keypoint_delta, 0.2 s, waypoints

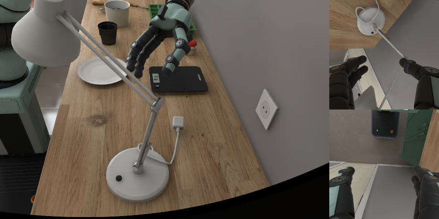R -644 249 304, 0 100 0, 99 0 12, 152, tips 0 -92 177, 15 90 178, -15 90 178. L -7 353 538, -32 50 -80, 72 -43 -55, 86, tips 0 52 176, 15 -56 178, -15 -57 178. Camera 620, 5 67 74, 100 -7 0

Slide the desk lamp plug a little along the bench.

R500500500 L509510502514546520508517515t500500500i500502500m500502500
